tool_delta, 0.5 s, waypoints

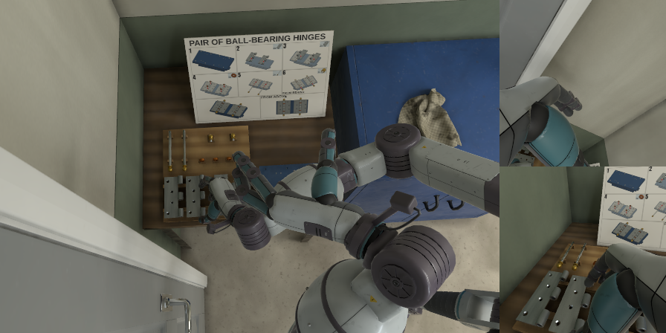R -141 1327 290, -55 84 -3, -5 0 100, 55, tips 22 6 153, 21 109 154, 8 54 93. L 53 678 228, -18 37 91, 96 -14 24, 119, tips 21 14 152, 30 -130 154, 6 -130 154. Base. Camera 1385, 0 96 29, 100 0 0

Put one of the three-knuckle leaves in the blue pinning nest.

R488500518500500500499t500501500i500500500m500500500 L500500500500500500500t500500500m500500500 B500500500
